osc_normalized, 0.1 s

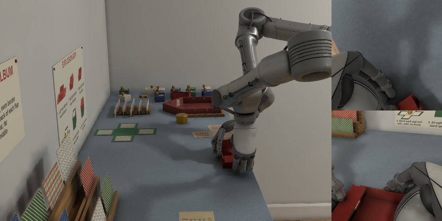R 551 1 29, 0 56 -83, 100 1 0, 89, tips 10 -3 134, 26 101 137, 8 103 136, -10 103 131. L 554 97 33, 1 -62 -78, 1 -78 62, 13, tips 17 -39 133, 25 -67 135, 6 -68 136, -11 -67 131. Base. Camera 737 1537 591, 2 -97 -26, -100 -2 -3

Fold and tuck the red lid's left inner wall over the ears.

[0.000, 0.000, 0.000, 0.000, 0.000, 0.000, -0.42, 0.000, 0.000, 0.000, 0.000, 0.000, 0.000, 0.000, 0.000, 0.000, 0.000, 0.000, 0.000, -0.004, 0.012, -0.005, 0.044, 0.004, -0.001, 0.76, 0.000, 0.012, 0.008, 0.000, 0.000, 0.000, 0.000, 0.000, 0.000, 0.000, 0.000, 0.000, 0.000, 0.000, 0.000]
